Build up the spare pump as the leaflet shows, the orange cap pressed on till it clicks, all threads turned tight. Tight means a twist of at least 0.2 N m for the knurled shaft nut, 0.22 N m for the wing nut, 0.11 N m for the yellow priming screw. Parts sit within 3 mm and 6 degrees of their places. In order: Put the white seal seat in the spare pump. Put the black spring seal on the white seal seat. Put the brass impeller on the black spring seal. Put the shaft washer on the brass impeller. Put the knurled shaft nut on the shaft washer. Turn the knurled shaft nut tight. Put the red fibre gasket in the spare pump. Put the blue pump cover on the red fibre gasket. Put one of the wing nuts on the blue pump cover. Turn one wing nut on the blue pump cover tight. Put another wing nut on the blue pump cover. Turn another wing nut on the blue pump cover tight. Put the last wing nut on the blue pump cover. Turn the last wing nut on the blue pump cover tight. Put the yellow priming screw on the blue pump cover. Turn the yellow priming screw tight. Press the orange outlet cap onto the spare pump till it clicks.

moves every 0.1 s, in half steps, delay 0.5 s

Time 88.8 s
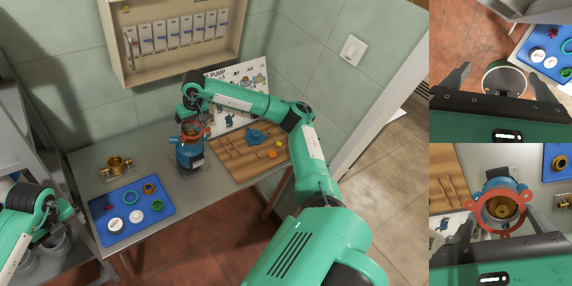C550 R498697425500600500415500447095e590661415 L414700322500600500562500578110e405655230

R502516498
R502522498
R502520498
R500518496
R500516496
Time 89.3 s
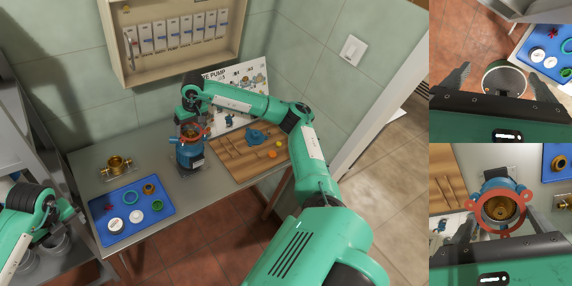C550 R498698425500600500415500447095e590662415 L414700322500600500562500578110e405655230

R500510498
R502502498500500500511
hold
hold
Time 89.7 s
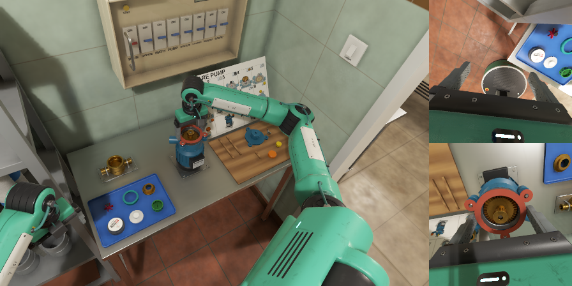C550 R498702425500600500414500448095e590664415 L414700322500600500562500578110e405655230

hold
hold
hold
R502474498
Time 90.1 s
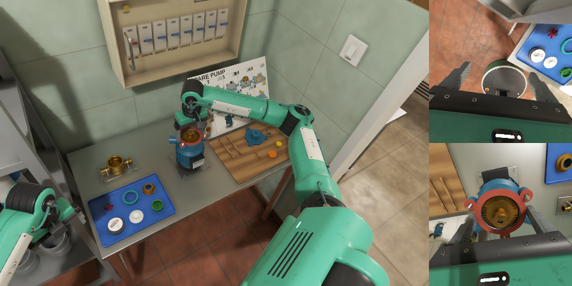C550 R498705425500600500415500448099e590665415 L414700322500600500562500578110e405655230

R506450501500500500460
R527444511500500500460
R555456522500500500470
R580472536
R595490544
R599510546
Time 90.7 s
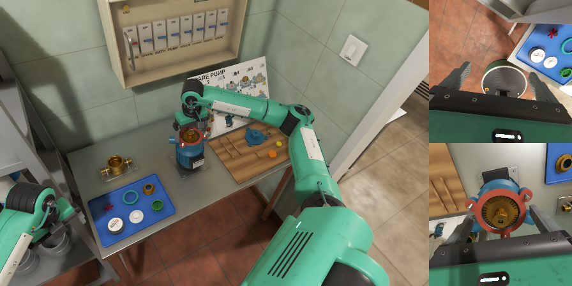C550 R499704425500600500415500448106e590664415 L414700322500600500562500578110e405655230

R595524544
R591538543
R587548541
R587554541
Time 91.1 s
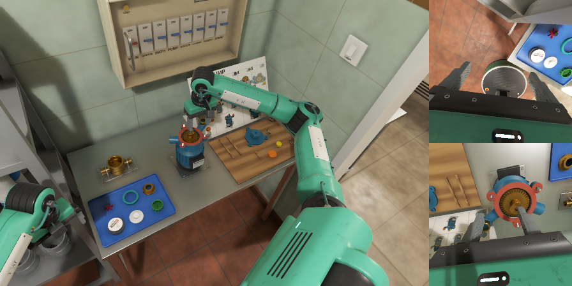C550 R508694430500600500415500448064e599660415 L414700322500600500562500578110e405655230

R587554539
R587554539502500500500
R587554539
R587554541
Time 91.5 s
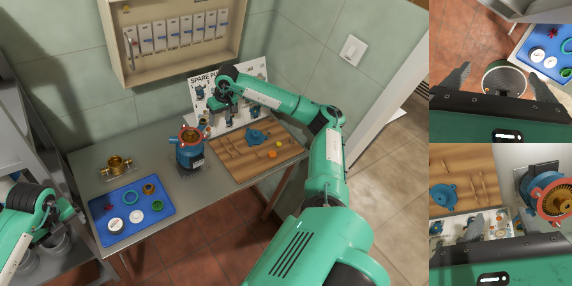C550 R528699440500600500415499448064e616659410 L414700322500600500562500578110e405655230

R585554539
R585554539
R580554538
R565552529
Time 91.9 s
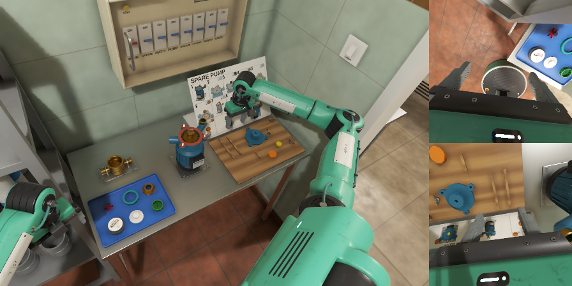C550 R546712449500600500415499448064e629658405 L414700322500600500562500578110e405656230

R544548519
R521530508
R506512499
hold
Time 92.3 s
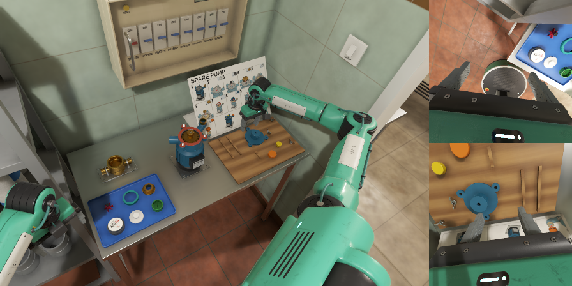C550 R564724459500600500415499448064e637656400 L414700322500600500562500578110e405656230

hold
hold
R500512498
R500528498
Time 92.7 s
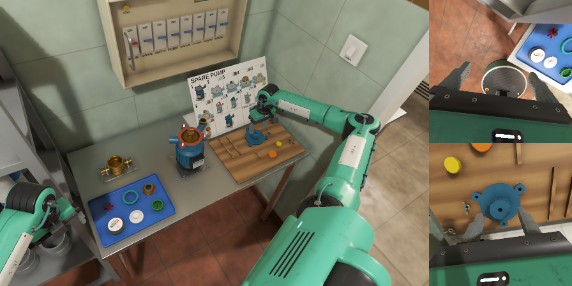C550 R574734464500600500415499448064e639656399 L414700322500600500562500578110e405656230

R500536498
R500532498
R500518498
R502506498
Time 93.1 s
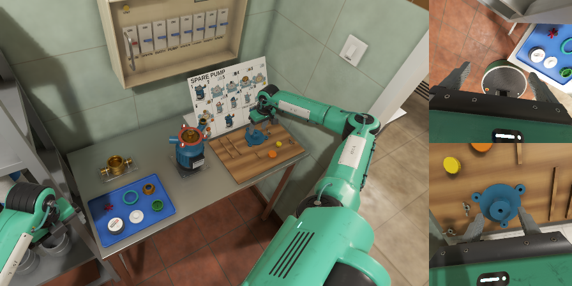C550 R575734464500600500415500448064e639655399 L414700322500600500562500578110e405656230

hold
hold
R500496498500500500460
R500496498500500500460
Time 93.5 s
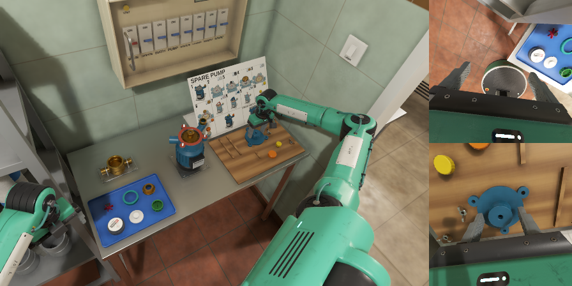C550 R574741464500600500415499448064e637657400 L414700322500600500562500578110e405656230

R500498498502500500460
R500498498502500500490
R500498498500500500490
R500498498500500500490
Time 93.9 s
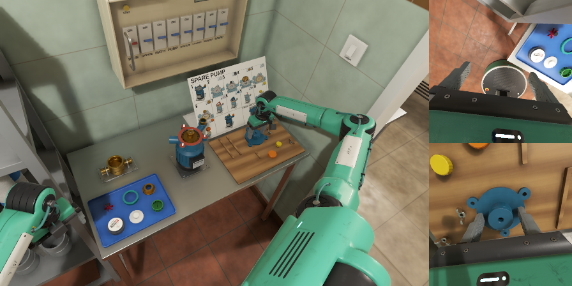C550 R575743464500600500415500448064e637658400 L414700322500600500562500578110e405656230

hold
hold
hold
hold
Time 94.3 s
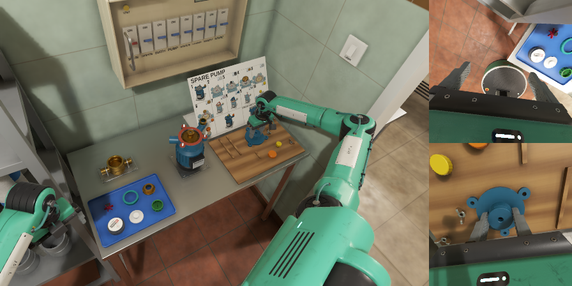C550 R575743464500600500415500448044e637658400 L414700322500600500562500578110e405656230

R495472494
R487446489
R468424481
R446414470e491490509
R432410463
R426412462500500500500
R425418460
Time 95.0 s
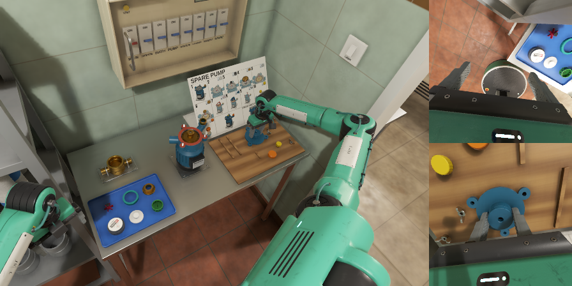C550 R574740464500600500415500448044e637657400 L414700322500600500562500578110e405656230

R426416462
R425416460
R425416460
R423420458
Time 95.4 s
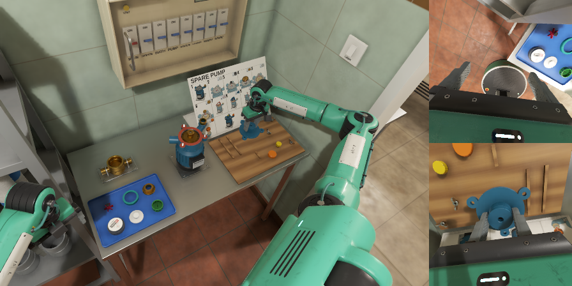C550 R563723457500600500415500448044e637655400 L414700322500600500562500578110e405655229

R417426457
R411440453e423502532
R404454450
R402466448
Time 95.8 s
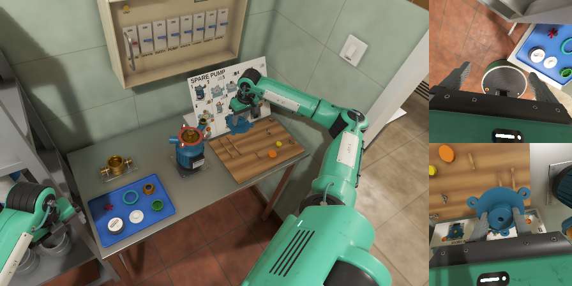C550 R547706450500600500415500448044e630656404 L414700322500600500562500578110e405655230

R400474446
R400480446
R402486448
R421504458
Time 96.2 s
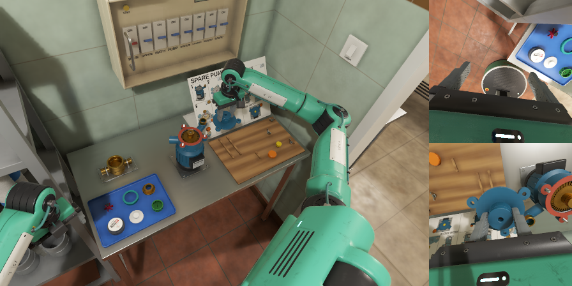C550 R529693441500600500414500448044e618657410 L414700322500600500562500578110e405655230

R446520470
R476518484
R495506494
R502498498
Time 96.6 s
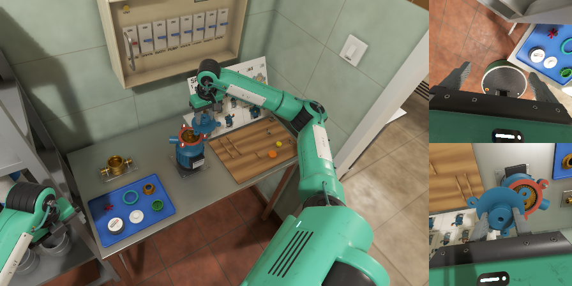C550 R508689430500600500414501448044e599659415 L414700322500600500562500578110e405655230

hold
hold
hold
R502500496
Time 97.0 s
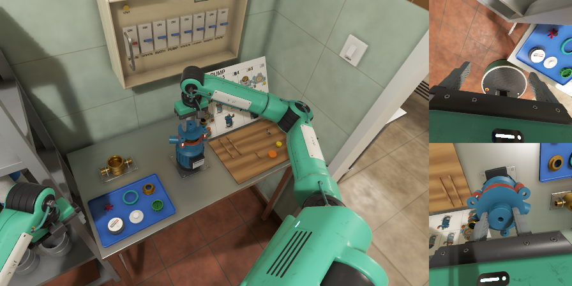C550 R498693425500600501415500448044e588661416 L414700322500600500562500578110e405655230

R502508496
R502516496
R500522498
R502522498
R502518498
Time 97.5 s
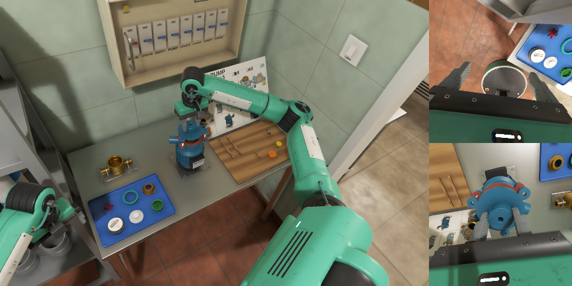C550 R498693425500600501415500448044e588661416 L414700322500600500562500578110e405655230

R502508496
R500504496500500500510
R500498496
hold
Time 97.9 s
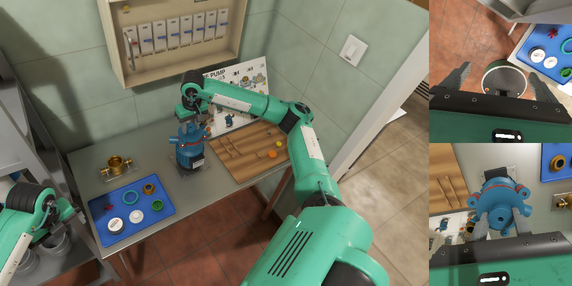C550 R498697425500600500415500448044e589663415 L414700322500600500562500578110e405655230

hold
hold
hold
hold
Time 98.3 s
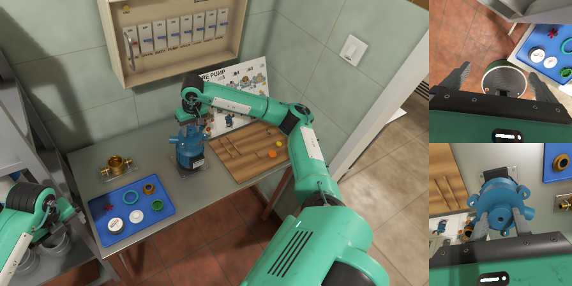C550 R498700425500600501415500448052e590664415 L414700322500600500562500578110e405655230

hold
R504498498
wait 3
R500474496
R504452498
R521444508
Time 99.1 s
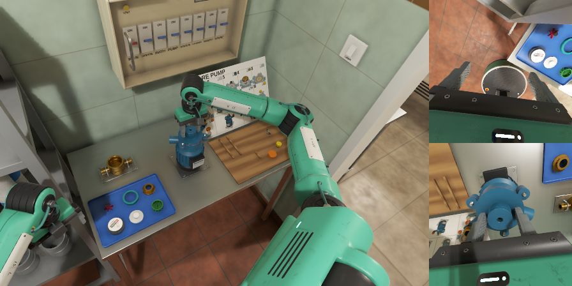C550 R498700425500600500415500448054e590664415 L414700322500600500562500578110e405655230

R544456519500500500481
R572482531500502500500
R591506541
R597524544500502500500
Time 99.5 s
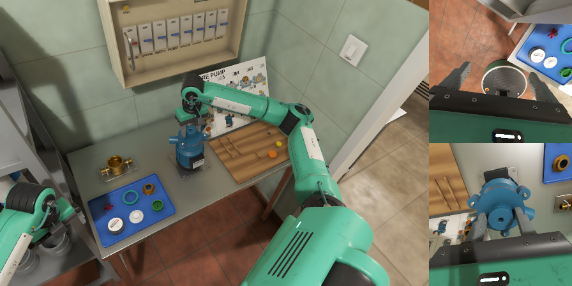C550 R499699425500600500415500448054e589663415 L414700322500600500562500578110e405655230

R593534544500504500500
R591540541e574492478
R589544541500502500500e570488476
R589546541500502500500
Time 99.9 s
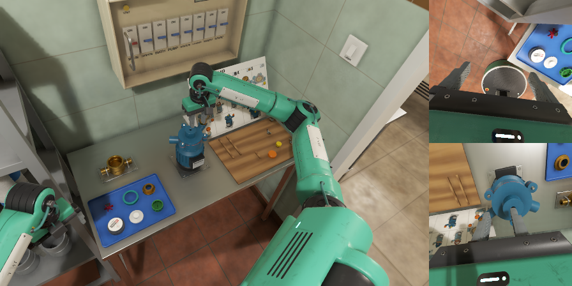C550 R507691429500600500414500449035e596660415 L414700322500600500562500578110e405655230

R589546541500504500500
R589546539
R589546539502502500500
R589544539502504500500
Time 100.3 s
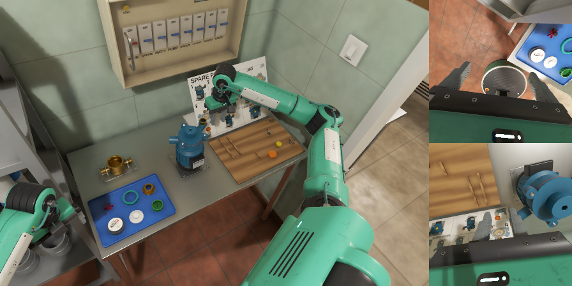C550 R526698439500600500413500450035e614659411 L414700322500600500562500578110e405655230

R589544541
R589546541500502500500
R589546541500502500500
R589544541502504500500
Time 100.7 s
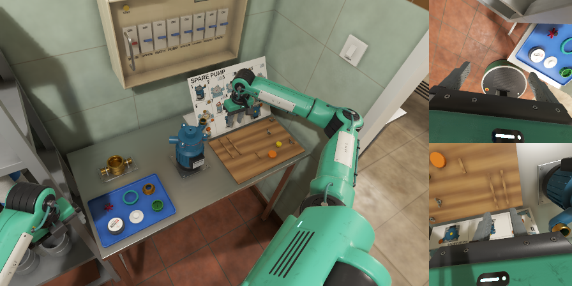C550 R545708448500600499412500452035e628657405 L414700322500600500562500578110e405655230

R589544541
R589544539502502500500
R584546537500504500500
R567546529
